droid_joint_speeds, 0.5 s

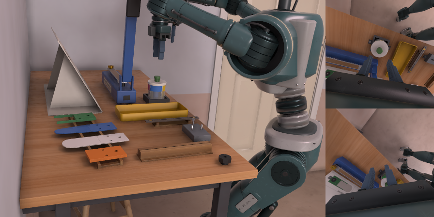R joints 113 35 -102 77 -72 97 117, 532 -211 240, 0 -1 -100, -97 -24 0, 28. L joints 110 4 -101 72 -68 88 -64, 485 -30 198, 0 1 -100, -78 63 1, 42. Torso joints 384. Base. Camera -140 1199 438, 41 -85 -32, -89 -45 6

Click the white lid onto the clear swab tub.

[0.00, 0.00, 0.00, 0.00, 0.00, 0.00, 0.00, 0.74, 0.00, 0.00, 0.00, 0.00, 0.00, 0.01, 0.00, 0.62, 0.000, 0.000, 0.000, 0.000]
